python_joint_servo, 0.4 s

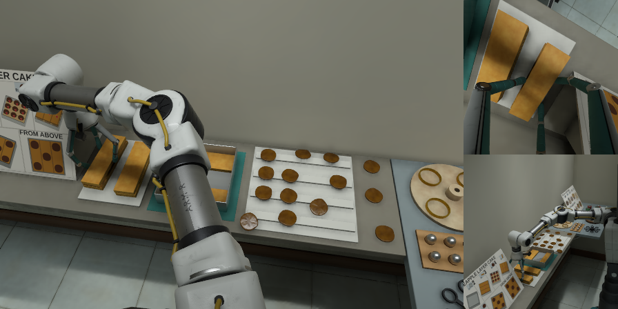R joints 102 -18 -105 57 104 -79 -11, 602 256 839, 0 -1 -100, 11 99 -1, 70, tips 0 -42 200, 35 21 200, -35 21 200. Torso joints 277. Base. Camera 8 -210 1610, 64 9 -77, 11 -99 -2
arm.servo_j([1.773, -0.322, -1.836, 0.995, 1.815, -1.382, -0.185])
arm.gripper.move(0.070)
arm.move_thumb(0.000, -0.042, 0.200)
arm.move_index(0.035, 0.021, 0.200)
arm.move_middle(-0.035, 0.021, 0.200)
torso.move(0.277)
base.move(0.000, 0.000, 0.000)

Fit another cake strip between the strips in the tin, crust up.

arm.servo_j([1.783, -0.316, -1.828, 1.005, 1.818, -1.390, -0.181])
arm.gripper.move(0.055)
arm.move_thumb(0.000, -0.038, 0.199)
arm.move_index(0.032, 0.017, 0.199)
arm.move_middle(-0.033, 0.017, 0.199)
